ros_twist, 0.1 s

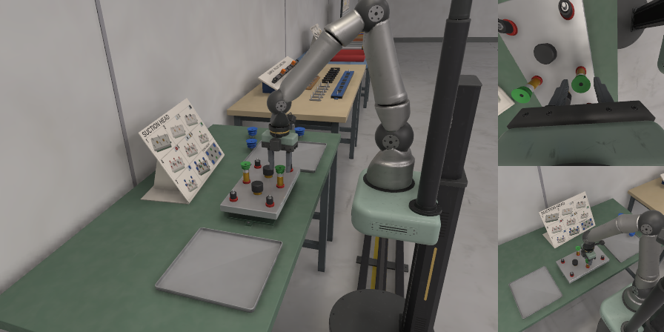R 387 116 135, 0 0 -100, -99 11 0, 48. Base. Camera 60 1218 700, 33 -84 -44, -94 -35 -5

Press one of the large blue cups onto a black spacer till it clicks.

twist: {linear: {x: 0.012, y: -0.020, z: 0.109}, angular: {x: 0.00, y: 0.00, z: 0.00}}
gripper: {position: 0.070}
cmd_vel: {linear: {x: 0.000, y: 0.000}, angular: {z: 0.00}}
